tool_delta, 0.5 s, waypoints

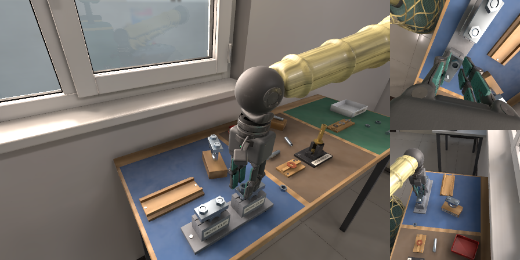R 118 359 355, 0 100 -1, -69 1 72, 28. Camera 465, 0 51 86, 100 1 0

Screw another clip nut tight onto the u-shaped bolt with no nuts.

R500500500500500378500
